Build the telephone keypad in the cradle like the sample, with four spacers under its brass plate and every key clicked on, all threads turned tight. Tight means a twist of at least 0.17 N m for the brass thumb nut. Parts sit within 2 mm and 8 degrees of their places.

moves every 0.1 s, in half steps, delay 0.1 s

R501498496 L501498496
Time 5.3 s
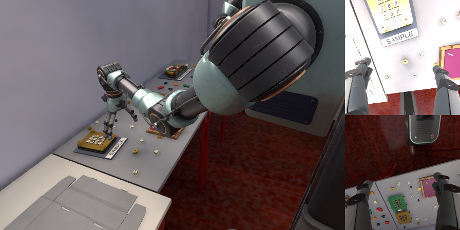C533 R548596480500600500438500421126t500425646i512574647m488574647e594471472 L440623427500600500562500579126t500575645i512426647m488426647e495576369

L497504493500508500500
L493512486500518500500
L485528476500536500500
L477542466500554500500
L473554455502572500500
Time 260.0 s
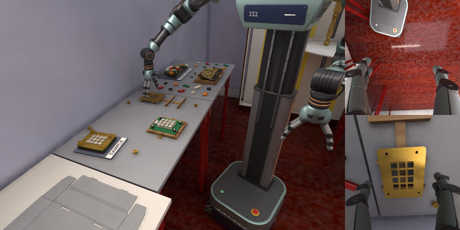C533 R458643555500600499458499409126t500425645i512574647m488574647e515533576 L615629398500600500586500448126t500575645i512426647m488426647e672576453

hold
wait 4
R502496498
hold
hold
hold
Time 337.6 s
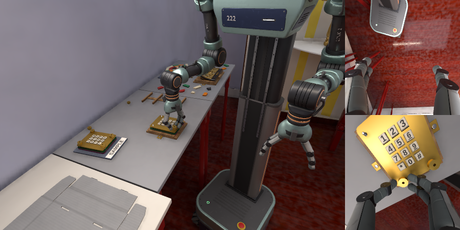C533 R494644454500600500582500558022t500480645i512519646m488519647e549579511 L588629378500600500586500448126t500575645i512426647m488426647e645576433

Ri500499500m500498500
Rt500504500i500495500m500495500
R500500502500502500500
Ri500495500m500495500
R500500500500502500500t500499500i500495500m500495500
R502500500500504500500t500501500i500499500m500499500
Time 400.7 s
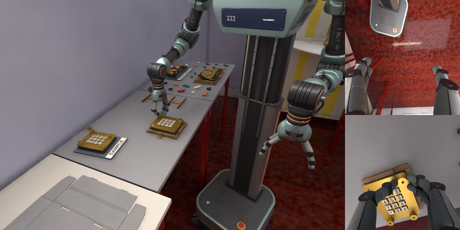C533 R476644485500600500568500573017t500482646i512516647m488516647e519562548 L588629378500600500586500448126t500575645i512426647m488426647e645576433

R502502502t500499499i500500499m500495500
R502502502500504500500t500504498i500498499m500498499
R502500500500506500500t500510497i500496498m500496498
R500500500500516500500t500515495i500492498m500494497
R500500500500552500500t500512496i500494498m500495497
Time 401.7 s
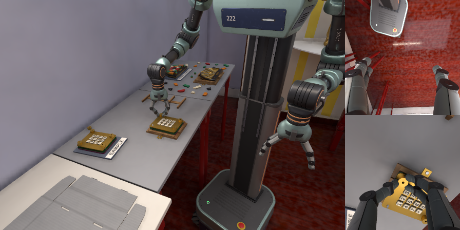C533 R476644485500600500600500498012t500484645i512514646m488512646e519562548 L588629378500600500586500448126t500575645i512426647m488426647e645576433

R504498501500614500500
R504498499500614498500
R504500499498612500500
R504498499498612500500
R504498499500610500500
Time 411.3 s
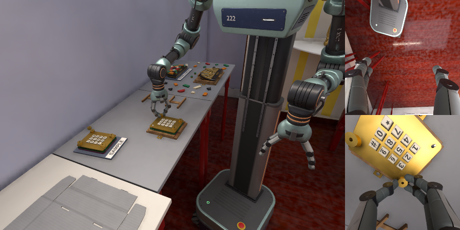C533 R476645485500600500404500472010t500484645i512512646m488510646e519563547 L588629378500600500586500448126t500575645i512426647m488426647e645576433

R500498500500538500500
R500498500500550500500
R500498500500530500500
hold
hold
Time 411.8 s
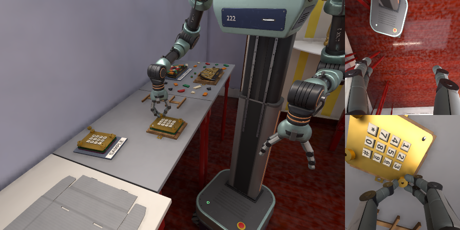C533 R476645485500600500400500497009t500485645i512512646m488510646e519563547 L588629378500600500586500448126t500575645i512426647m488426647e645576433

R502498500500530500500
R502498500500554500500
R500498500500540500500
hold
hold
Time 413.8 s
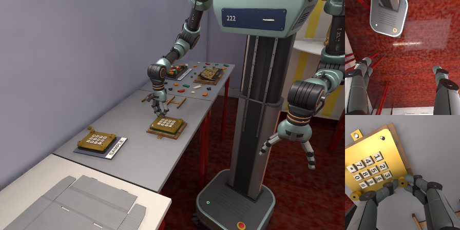C533 R477645485500600500436500577009t500484645i512512646m488510646e520563547 L588629378500600500586500448126t500575645i512426647m488426647e645576433

hold
hold
hold
R499504504500544500500
R501504504500580500500
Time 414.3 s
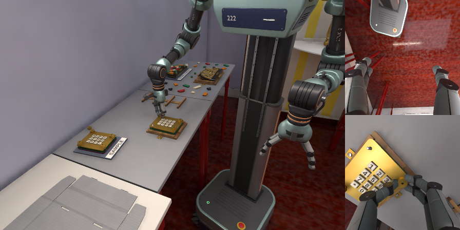C533 R477645485500600499462500593009t500484645i512511646m488510646e519563547 L588629378500600500586500448126t500575645i512426647m488426647e645576433

R501504504502558500500
hold
R501504504500506498500
hold
hold
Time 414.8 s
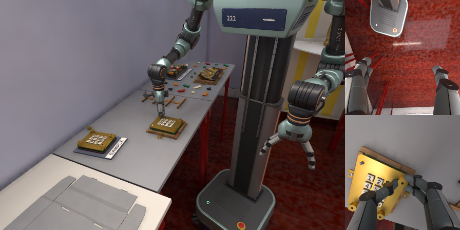C533 R476645485500600500495500600010t500484645i512511646m488510646e519563547 L588629378500600500586500448126t500575645i512426647m488426647e645576433

R502502502500500500500t500519492i500488495m500485494
R500498500500498500500t500507497i500496498m500495498
R500498500500498500500t500499500i500501500m500501500
R502496500t500498500i500502500m500502500
R502492500t500497500i500503500m500502500
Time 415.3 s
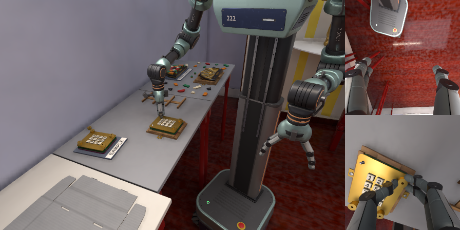C533 R476645485500600500493500600012t500483645i512512646m488512647e519563547 L588629378500600500586500448126t500575645i512426647m488426647e645576433

R502490500t500497500i500504500m500503500
Rt500491499i500511500m500512499
Rt500492500
Rt500496500m500509500
hold
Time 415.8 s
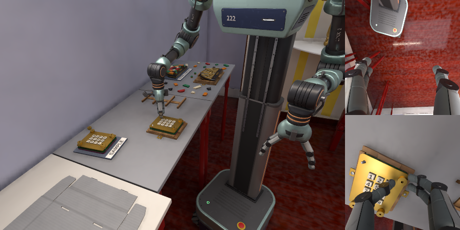C533 R476644485500600500493500600030t500474645i512521646m488521646e519562548 L588629378500600500586500448126t500575645i512426647m488426647e645576433

R500496500
R500486500
R502478500
R502474500i500500501
R502474498
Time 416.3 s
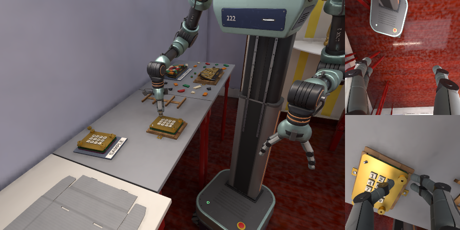C533 R476641485500600500493500600034t500474645i512525646m488524647e517560550 L588629378500600500586500448126t500575645i512426647m488426647e645576433

R502484500
R502494500
hold
hold
B504499500
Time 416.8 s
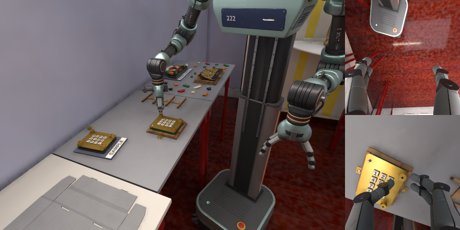C533 R476638485500600500493500600034t500474645i512525647m488524647e515558551 L588629378500600500586500448126t500575645i512426647m488426647e645576433

B515496500
B530492499
B543489499
B551487499
B552487499
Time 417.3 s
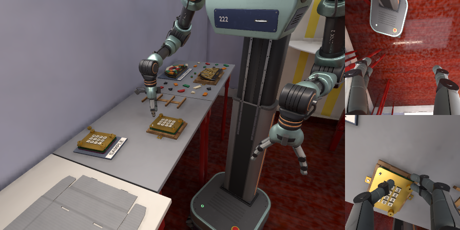C533 R461638476500600499493501600034t500474645i512525647m488524647e500559541 L572629368500600500585500448126t500575645i512426647m488426647e629576423

B548488499
B538490499
B523494499
hold
hold
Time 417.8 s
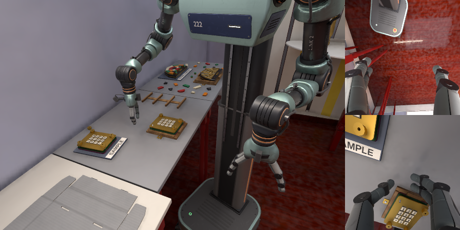C533 R445639466500600500494500600034t500474645i512525647m488524647e485558533 L555629358501600500585499448126t500575645i512426647m488426647e614576414

hold
hold
hold
hold
hold
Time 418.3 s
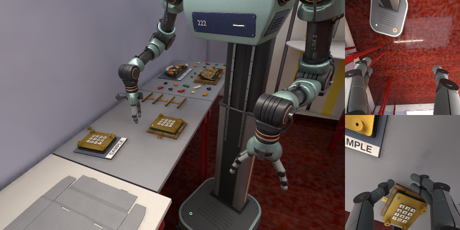C533 R447638467500600499494501600034t500474645i512525647m488524647e485558533 L557629359500600500585500448126t500575645i512426647m488426647e615576414

hold
hold
hold
R487498501500486500500t500495500i500505500m500505500
R469500503500468500500t500494500m500506500
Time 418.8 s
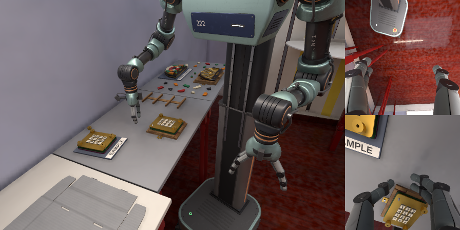C533 R446638467500600500492500600034t500474645i512525647m488524647e485558533 L557629359500600500585500448126t500575645i512426647m488426647e614576414

R443502508500444500500t500495500
R422502509500424500500
R413500511500414500500
R413498511500412502500
R415496512500412502500
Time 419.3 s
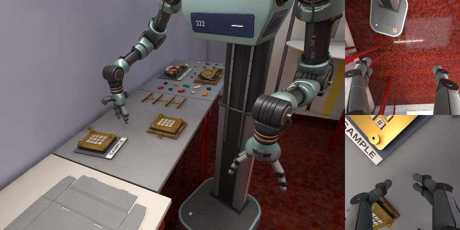C533 R425639469500600500429501570045t500469646i512530647m488530647e471556529 L557629359500600500585500448126t500575645i512426647m488426647e614576414

R417496512502414502500
R420498511502416500500
R418498510500414500500
R420498511500414502500
R422502511500416502500
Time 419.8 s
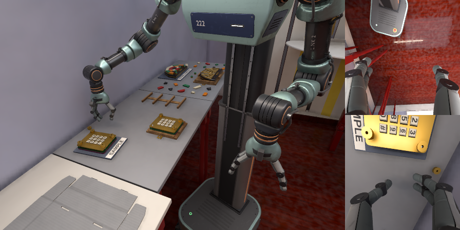C533 R401639473500600500400500497045t500469646i512530647m488530647e462557519 L557629359500600500585500448126t500575645i512426647m488426647e614576414

R424504510500418502500
R430508509502424502500
R437514508502430502500
R453518508500448502500
R472518504500468500500
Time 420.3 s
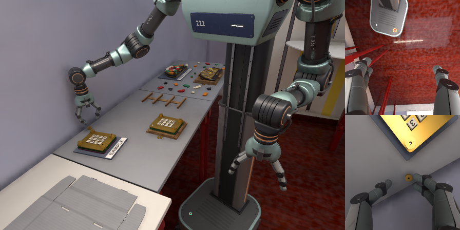C533 R383642475500600499423500436045t500469646i512530647m488530647e453559504 L557629359500600500585500448126t500575645i512426647m488426647e614576414

R491512502502484500500
R500506502
R503502503
hold
hold
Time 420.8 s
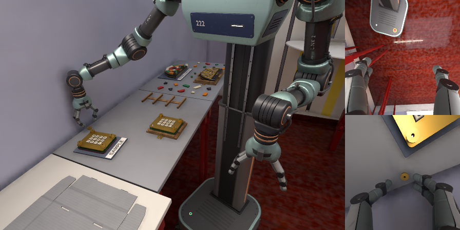C533 R381645475500600500428500431045t500469646i512530647m488530647e452560501 L557629359500600500585500448126t500575645i512426647m488426647e614576414

R502498498
hold
hold
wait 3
R504496501
hold
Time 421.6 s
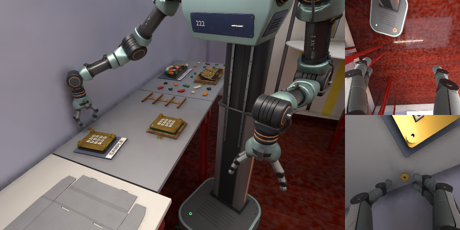C533 R381645475500600500428500431045t500469646i512530647m488530647e452560501 L557629359500600500585500448126t500575645i512426647m488426647e614576414

hold
R502496500
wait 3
R500502500t500505500i500494500m500495500
R498506498
R497514497t500505500m500495500
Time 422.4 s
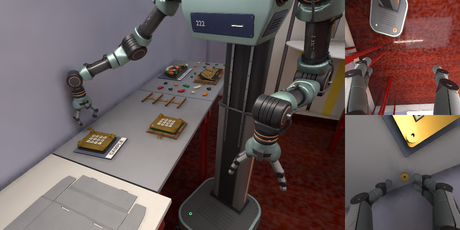C533 R381645475500600500428500431044t500469646i512529647m488530647e452560500 L557629359500600500585500448126t500575645i512426647m488426647e614576414

R497520497500500502500t500505500i500494500m500495500
R500524498t500505500i500494500m500495500
R502524498t500505500i500494500m500495500
R502518500t500505500i500494500m500495500
R502512500t500505500i500494500m500495500
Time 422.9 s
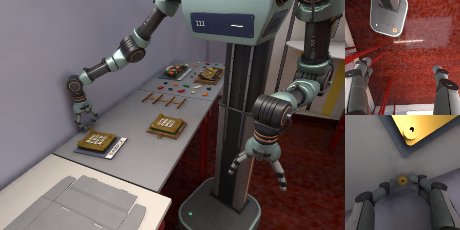C533 R380652475500600500428500431026t500478645i512519647m488521647e450561494 L557629359500600500585500448126t500575645i512426647m488426647e614576414

Rt500505500i500494500m500495500
Rt500505500i500494500m500495500
Rt500505500i500494500m500495500
Rt500500499i500499499m500495500
Rt500499500i500499499m500495500
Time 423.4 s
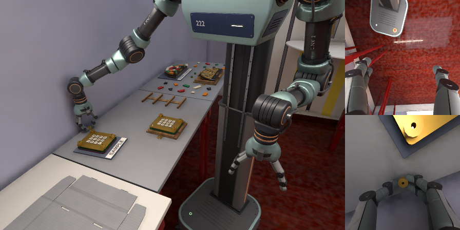C533 R380653475500600500428500431014t500483646i512514648m488515647e450561493 L557629359500600500585500448126t500575645i512426647m488426647e614576414

Rm500494500
Rt500505499i500495499m500498499
Rt500511497i500492498m500497498
Rt500513495i500491497m500496497
Rt500511496i500491497m500494497
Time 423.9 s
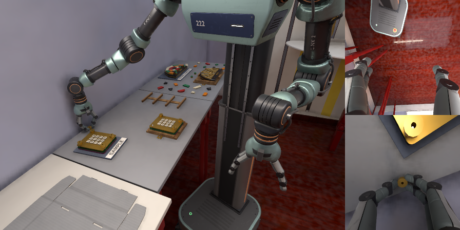C533 R380653475500600500428500431012t500484646i512513647m488512647e450561493 L557629359500600500585500448126t500575645i512426647m488426647e614576414

Ri500490496m500493497
hold
Rt500510496
R502488500m500493497
R504474501t500511496i500489496
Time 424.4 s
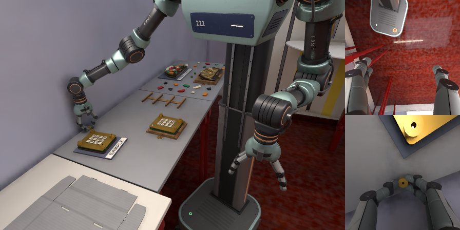C533 R380653475500600500428500431011t500485645i512513647m488512646e450561493 L557629359500600500585500448126t500575645i512426647m488426647e614576414

R508458502500496500500m500492497
R513448499500490500500
R530448496500470500500
R551454493500448500500t500512495
R572470492500428500500t500513495i500488496m500492497
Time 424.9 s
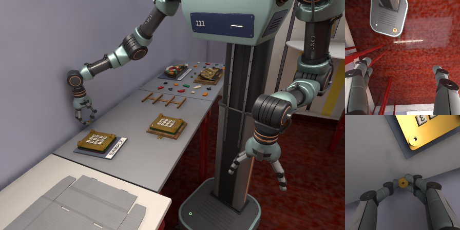C533 R384641474499600500440500420011t500484645i512512647m488512646e455559508 L557629359500600500585500448126t500575645i512426647m488426647e614576414

R586482491500412500500i500488495m500491497
R591490488500406498500
R595496487500404498500
R593498488498406500500
R593498488498404500500
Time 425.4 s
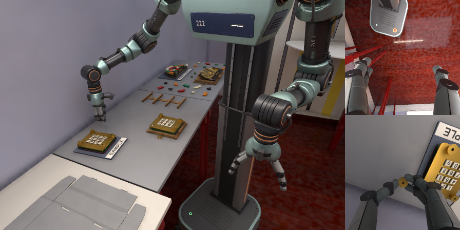C533 R408638471499600500521500402010t500485645i512512647m488512646e466556524 L557629359500600500585500448126t500575645i512426647m488426647e614576414

R590498490500406498500
R593498488500406498500
R595498489500404500500
R593498488500404500500
R595498489500404498500
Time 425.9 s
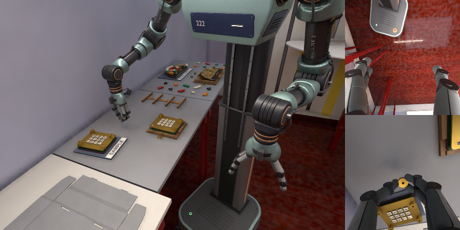C533 R431638469499600500586500448010t500485645i512512647m488512646e475556531 L557629359500600500585500448126t500575645i512426647m488426647e614576414

R593498488500404500500
R593500488500404500500
R590500490500406500500
R580500491500416500500
R567504493500430498500
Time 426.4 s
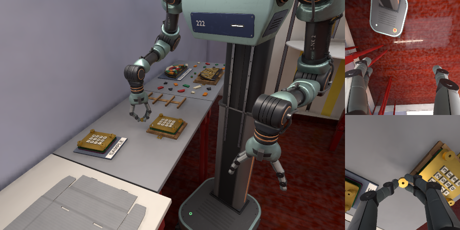C533 R456638465500600499593501536010t500485645i512512647m488512646e495561532 L557629359500600500585500448126t500575645i512426647m488426647e614576414

R546508494500452498500
R526512496500474500500
R511512498500488500500
R502508500
hold
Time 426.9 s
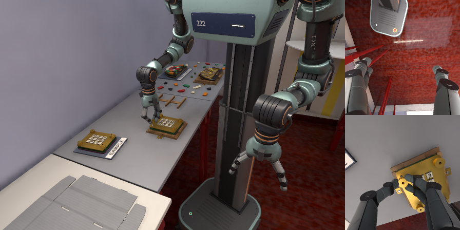C533 R467641464500600500572500569010t500485645i512512647m488512646e510564529 L557629359500600500585500448126t500575645i512426647m488426647e614576414

hold
hold
hold
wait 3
R498500500
hold
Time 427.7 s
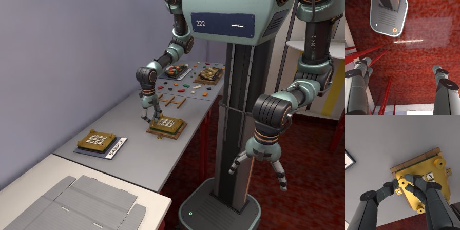C533 R467641464500600500572500569010t500485645i512512647m488512646e510564528 L557629359500600500585500448126t500575645i512426647m488426647e614576414

R500500498
hold
hold
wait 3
R498504500
R496508499
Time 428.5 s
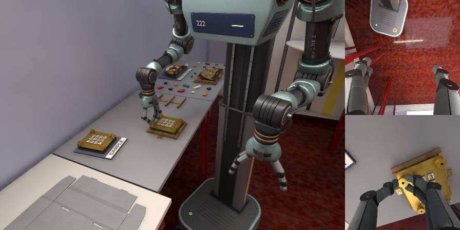C533 R467642464500600500572500569010t500485645i512512647m488512646e510565528 L557629359500600500585500448126t500575645i512426647m488426647e614576414

R498506500
R500504500
R500504500
R500506500
R500504500500504500500
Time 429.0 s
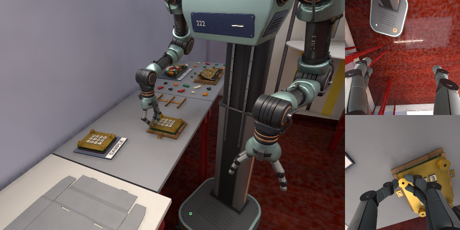C533 R466644464500600500572500569010t500485645i512512647m488512646e510565527 L557629359500600500585500448126t500575645i512426647m488426647e614576414

R500502500502516500500
R500500500502554500500
R500500502500592502500
R500500502498610502500
R500500502500612500500
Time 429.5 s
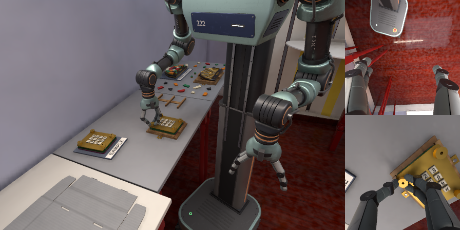C533 R466644464500600500593500536010t500485645i512512647m488512646e511566526 L557629359500600500585500448126t500575645i512426647m488426647e614576414

R500500502500612498500
R500500502500614500500
R500500502500614500500
R500500502500614500500
R500500502500616500500
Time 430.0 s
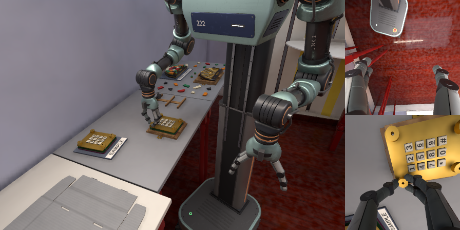C533 R466644464500600500570500428010t500485645i512512647m488512646e510565527 L557629359500600500585500448126t500575645i512426647m488426647e614576414

R500500502500614500500
R500500502500614500500
R502500502500612500500
R502500502500610500500
R502500500500612500500
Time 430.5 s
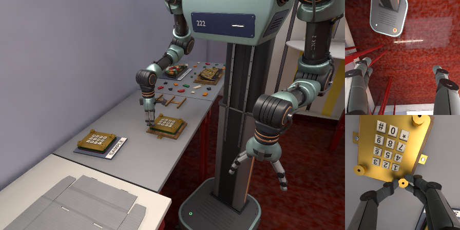C533 R466644464500600500469500405010t500485645i512512647m488512646e510565527 L557629359500600500585500448126t500575645i512426647m488426647e614576414

R502500500500612500500
R500500500500614500500
R500500500500612500500
R500500500500612500500
R500500500500612500500
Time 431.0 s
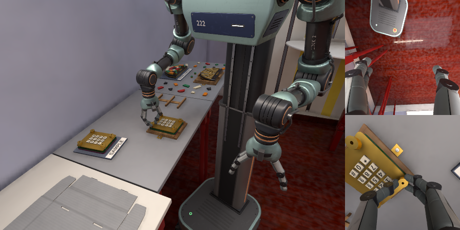C533 R467644464500600500405500470010t500485646i512512647m488512646e511565527 L557629359500600500585500448126t500575645i512426647m488426647e614576414

R500500500500610500500
R500500500500612500500
R500500500500614500500
R500500500500614500500
R500500500500614500500
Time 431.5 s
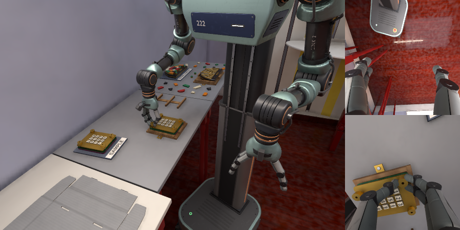C533 R467644464500600500427500569010t500484646i512512647m488512646e511565527 L557629359500600500585500448126t500575645i512426647m488426647e614576414

R500500500500612500500
R498500500500612500500
R498498500500612500500
R500498500500578500500
R500500500500534500500
